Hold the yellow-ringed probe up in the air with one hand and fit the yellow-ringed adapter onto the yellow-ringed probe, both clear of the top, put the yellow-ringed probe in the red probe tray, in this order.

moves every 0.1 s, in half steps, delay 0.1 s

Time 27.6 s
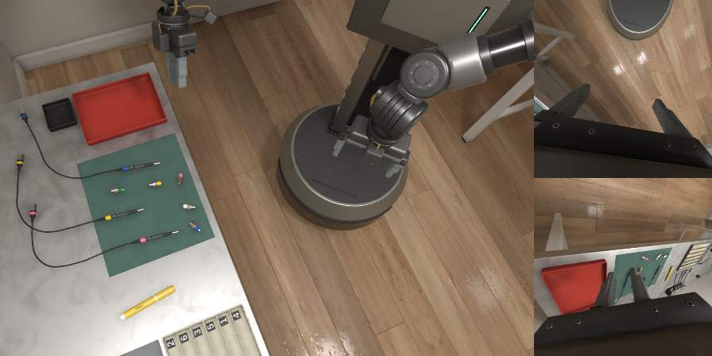C566 R468719397502585447562458434025e464657493 L571711351500600500593500463110e625605357

R490514461514510497500e476636408
R494514463514508497500e483584406
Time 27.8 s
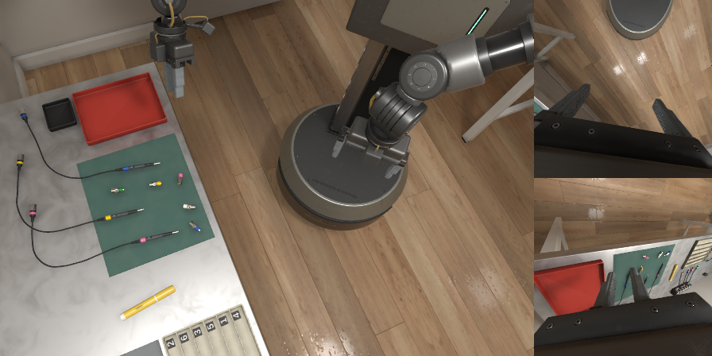C566 R466721392502587451559459430025e462671484 L571712350500600500593500463110e625605357

R495514459514508497500e486526414
R494514458514510497500e488488426
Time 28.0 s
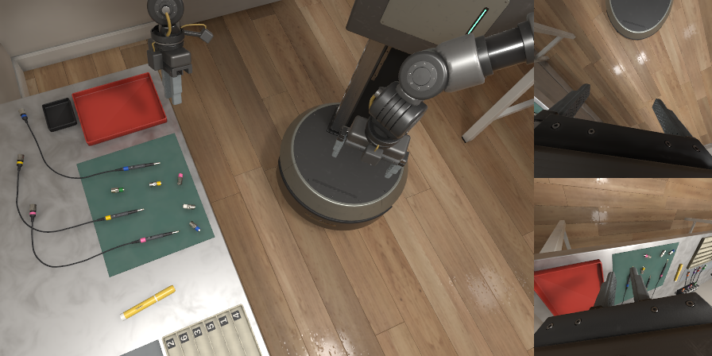C566 R466722390502588453557461428025e461674480 L570712350500600500593500463110e625605357

R494514458516510498500e490476426
R493514460516510498500e493472430
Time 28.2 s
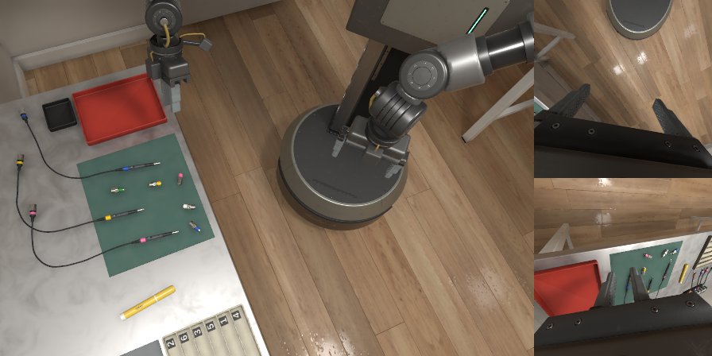C566 R465724385502591459554464424025e459672469 L571712350500600500593500463110e625605357

R491516455517512496500e496472422
R488524436522516494500e500464392
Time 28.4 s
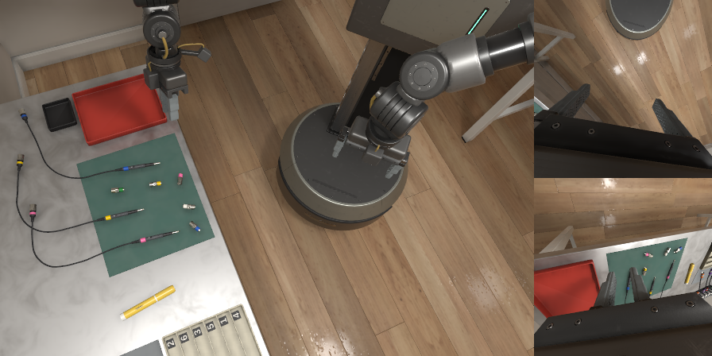C566 R465725382502593463552467421025e459671466 L571712350500600500593500463110e625605357

R485530416528520494500e509454359
R484532404533522499500e526452335
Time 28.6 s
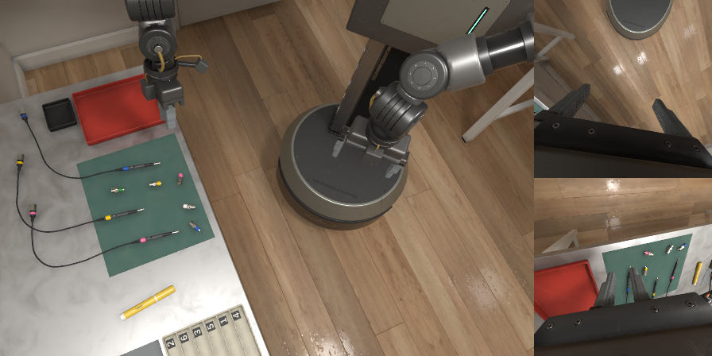C566 R463728374502596471546473415025e459666449 L571711351500600500593500463110e625605357

R484532404533524499500e546452328
R485536411532524501500e563456329
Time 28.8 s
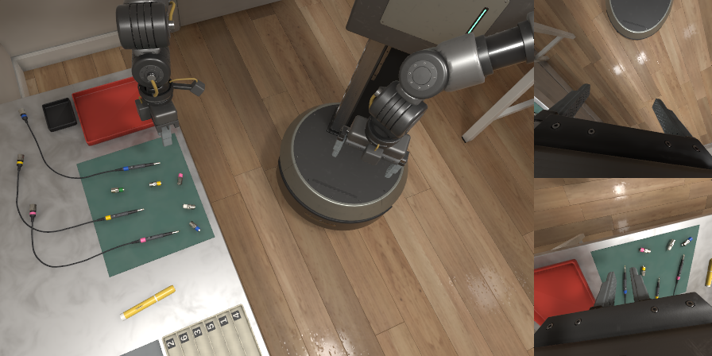C566 R461731365501598482539483410025e463661433 L571712350500600500593500463110e625605357

R486538420528522501500e577466337
R490542442519514501500e570488375
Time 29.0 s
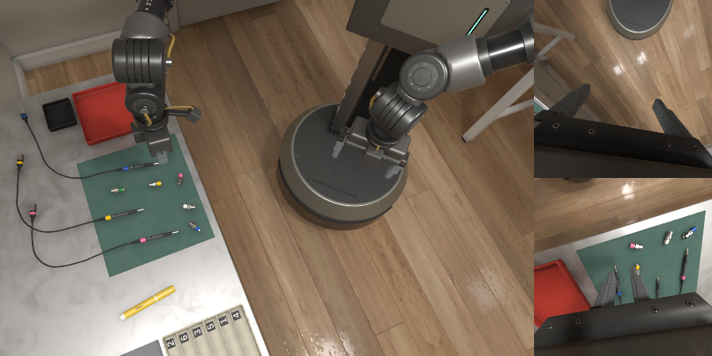C566 R460733358501599490533490406025e466659424 L571712350500600500593500463110e625605357

R494544463513508501500e550506417
R495544485506504502500e525512461
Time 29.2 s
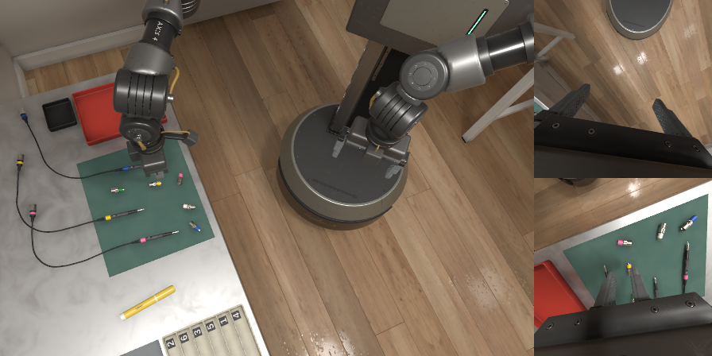C566 R459738351500600498527498404025e476657407 L571712350500600500593500463110e625605357

R498532495
R500518500
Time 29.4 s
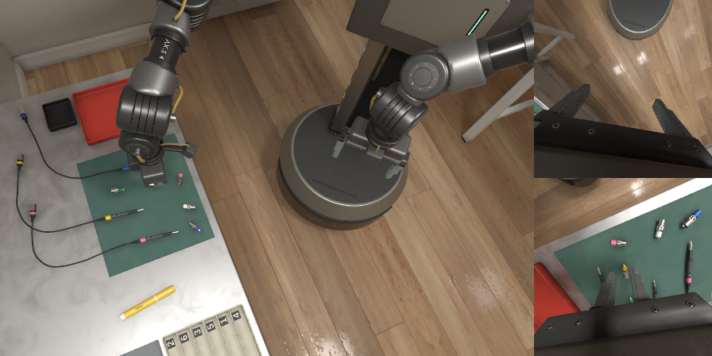C566 R458742350500600500526500403025e477658405 L571712350500600500593500463110e625605357

hold
hold
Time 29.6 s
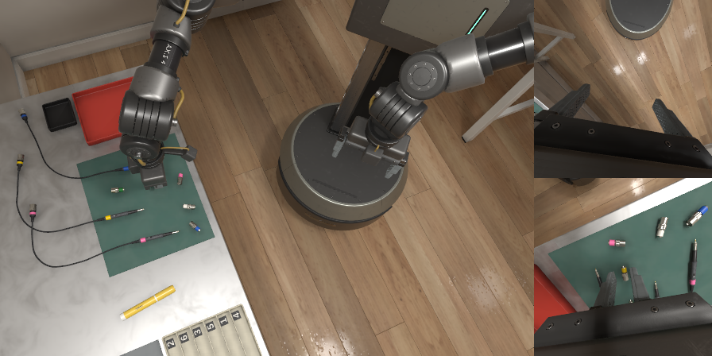C566 R458743350500600500526500403025e477658405 L571712350500600500593500463110e625605357

hold
hold
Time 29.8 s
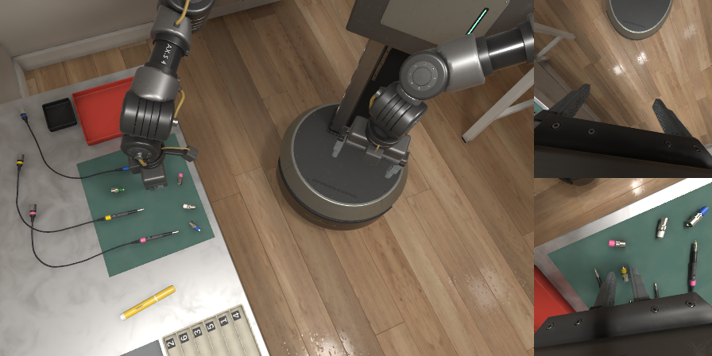C566 R459743349500600500526500403025e477658405 L571712350500600500593500463110e625605357

R500502500500502500500
R502506501500504500500
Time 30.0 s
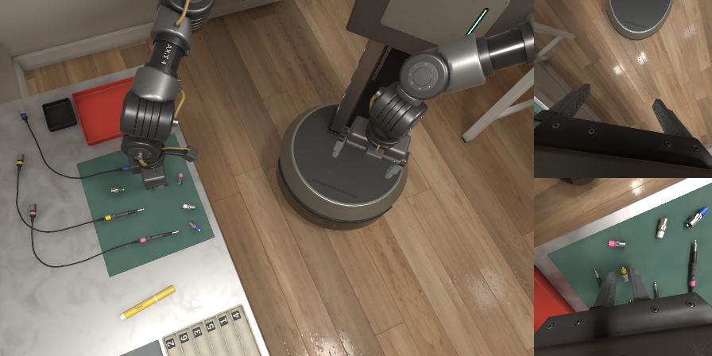C566 R458743349500600500526500403025e477659405 L571712350500600500593500463110e625605357

R503508499500506500500
R503508499500508500500
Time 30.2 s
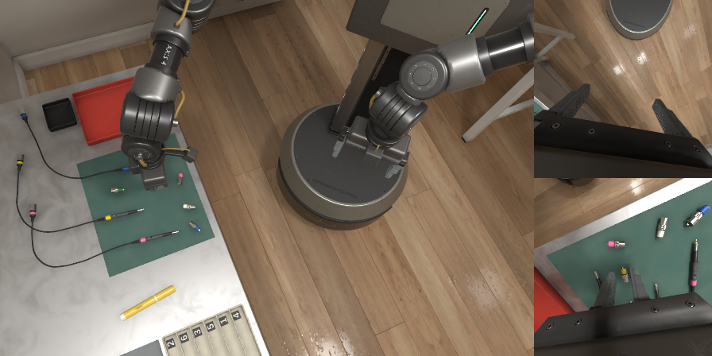C566 R459744349500600500524500403025e477659405 L571712350500600500593500463110e625605357

R501508498500508500500
R503508499500508500500
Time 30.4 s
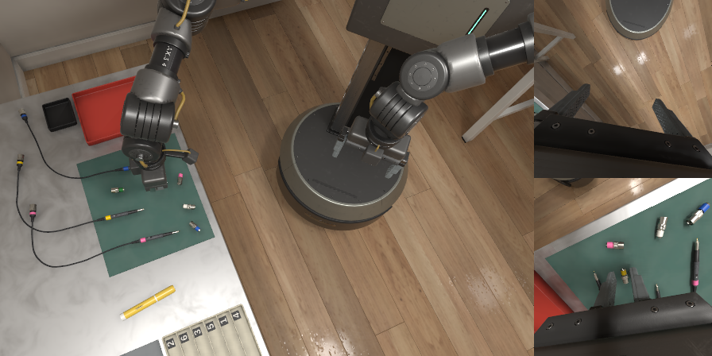C566 R459745349500600500521500402025e477660405 L571712350500600500593500463110e625605357

R503508499500506500500
R503508499
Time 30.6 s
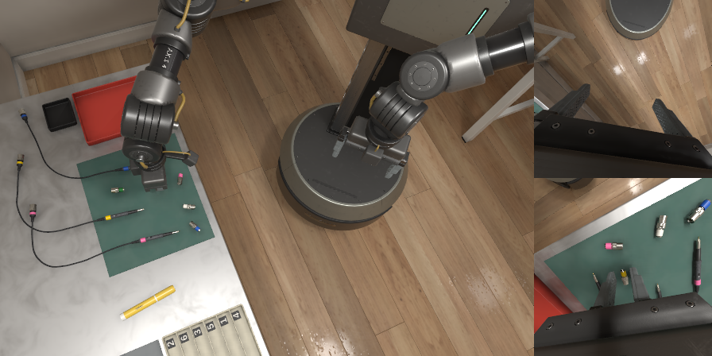C566 R459746349500600500519500402025e477661405 L571712350500600500593500463110e625605357

R501510498
R500510500
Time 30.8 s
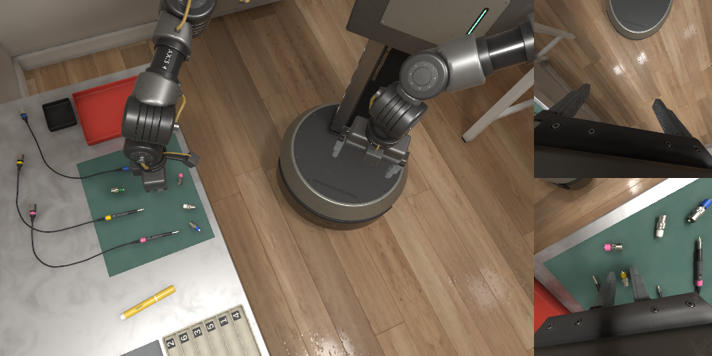C566 R459747349500600500518500402025e478661405 L571712350500600500593500463110e625605357

R500512500
R500510500
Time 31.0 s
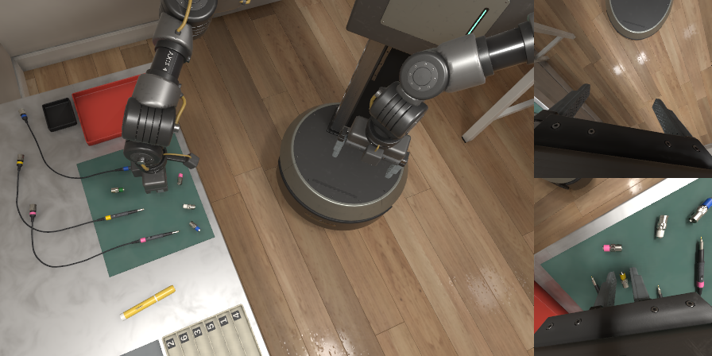C566 R459748349500600500518500402025e478662404 L571712350500600500593500463110e625605357

R500510500
R500510500
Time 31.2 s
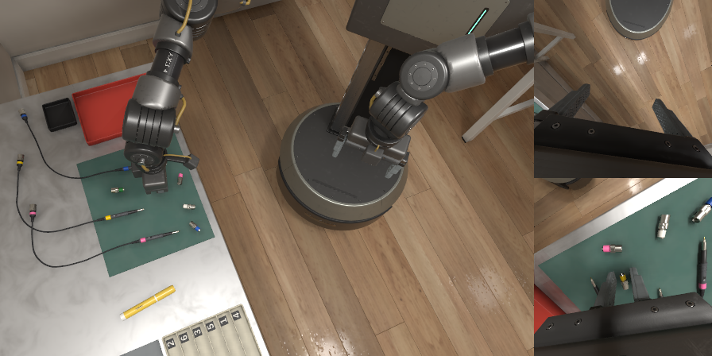C566 R459749349500600500518500402025e478662404 L571712350500600500593500463110e625605357

R500500500
hold
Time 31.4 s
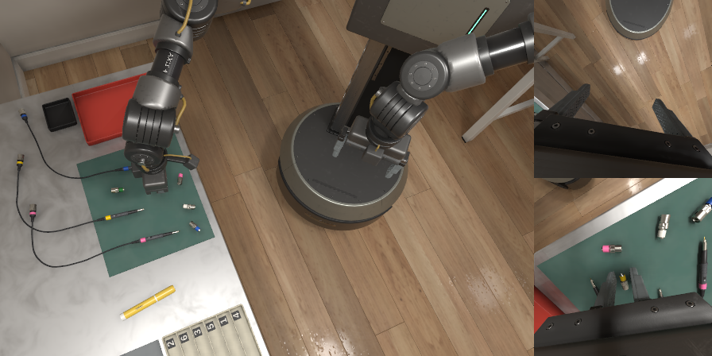C566 R459749349500600500518500402025e478663404 L571711350500600500593500463110e625605357

hold
hold
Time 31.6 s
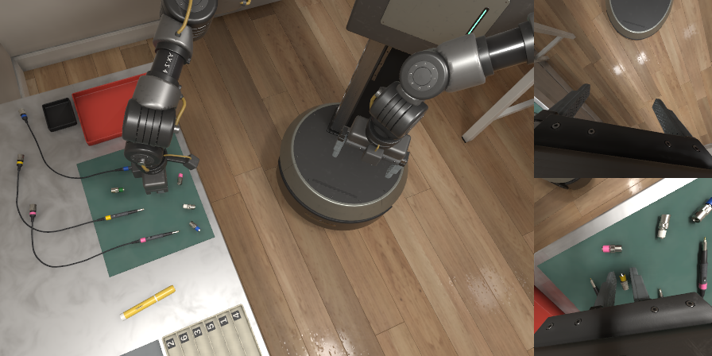C566 R459749349500600500518500402025e478663404 L571712350500600500593500463110e625605357

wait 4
R500498500500500500475
hold
hold
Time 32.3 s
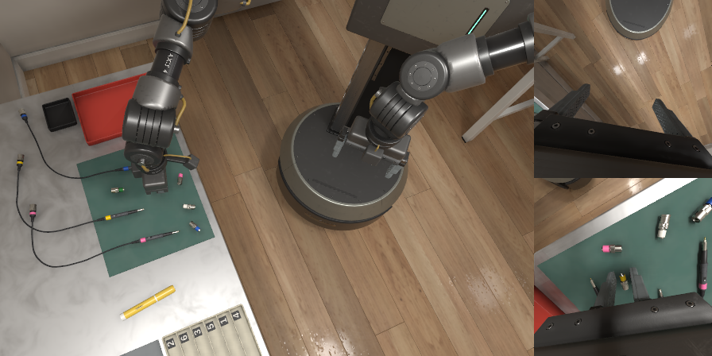C566 R459749349500600500518500402025e478662404 L571712350500600500593500463110e625605357

hold
hold
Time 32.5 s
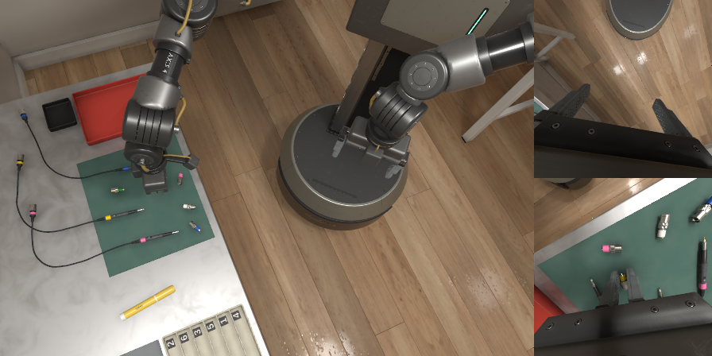C566 R459749349500600500518500402011e478662404 L571712350500600500593500463110e625605357

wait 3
R502490501 L492500499500498506460
R502478501 L479500498501496513460
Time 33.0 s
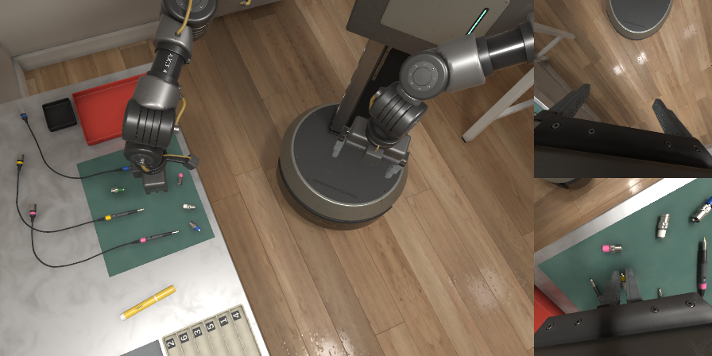C566 R459749349500600500518500402011e478662404 L571712350500600500593500463110e625605357

R502462501500494500500 L460500496503494525460
R504450500501486498500 L446500495502492536460
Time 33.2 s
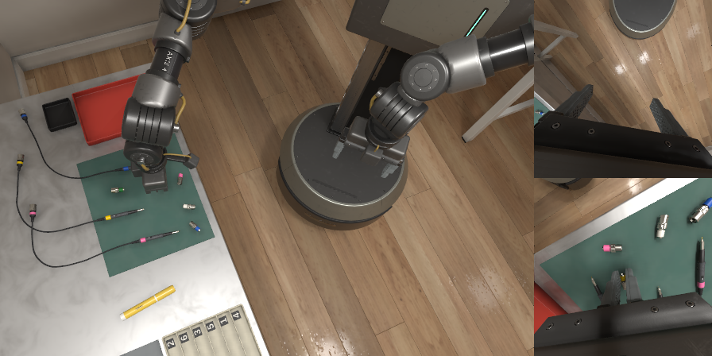C566 R459746349500600500519500402011e477660405 L568712350495600500593505464086e627606355

R512448496500466496500e500456504 L434500492503490545460
R521452496500446496500e503452503 L428500491503488549464
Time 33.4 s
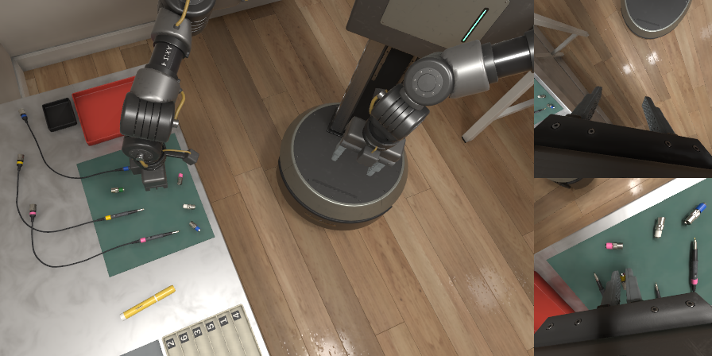C566 R459741349500600500524500403011e477657405 L562712349482598501593517467057e630608351

R528460496498426495500e504458502 L424498490507488551500
R532466496499412493500e506462500 L421496491507488551500
